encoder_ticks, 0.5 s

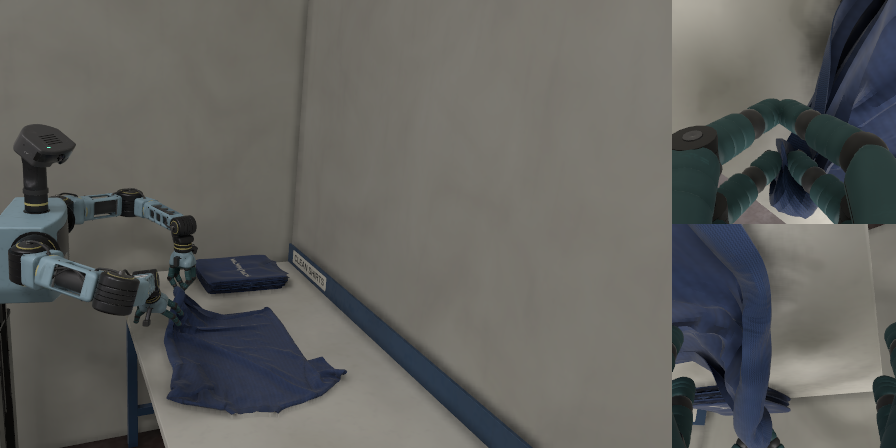R joints 89 45 -109 126 -111 37 103, 386 6 906, 16 60 -79, -97 26 0, 112, tips 18 -66 131, 19 66 131, -19 66 131, -19 -67 131. L joints 88 45 -91 104 -92 88 27, 466 162 938, 0 0 -100, 84 -54 0, 0, tips 19 2 131, 19 -7 132, -19 -8 132, -19 8 133. Torso joints 692. Base. Camera 368 -1792 1750, 30 92 -27, 96 -28 9
3057,2560,811,3481,781,2471,3219,112,18,-66,131,19,66,131,-19,66,131,-19,-67,131,3051,2558,1010,3236,999,3049,2358,0,19,2,131,19,-7,132,-19,-8,132,-19,8,133,692,0,0,2048

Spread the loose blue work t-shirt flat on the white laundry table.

3057,2560,810,3481,781,2471,3219,112,18,-66,131,19,66,131,-19,65,131,-19,-67,131,3050,2521,1013,3196,1001,3051,2122,0,19,-25,113,19,33,102,-19,33,102,-19,-33,102,692,0,0,2048
